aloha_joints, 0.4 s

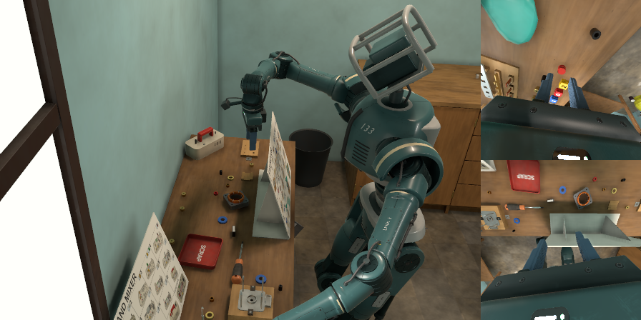R joints 99 38 -83 105 -80 101 -114, 430 -141 371, 0 -1 -100, 4 -100 1, 56. L joints 58 55 -80 46 -108 63 -93, 482 594 52, 0 27 -96, -100 1 0, 31. Torso joints 474. Base. Camera 625 1278 1275, -9 -82 -56, -99 10 2
[1.010, 0.957, -1.401, 0.803, -1.893, 1.107, -1.630, 0.28, 1.725, 0.663, -1.444, 1.827, -1.395, 1.765, -1.995, 0.51, 0.474, 0.000, 0.000, 0.000]

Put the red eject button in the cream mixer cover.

[0.979, 0.909, -1.398, 0.719, -1.882, 1.056, -1.659, 0.28, 1.726, 0.663, -1.444, 1.828, -1.395, 1.765, -1.995, 0.51, 0.474, 0.000, 0.000, 0.000]
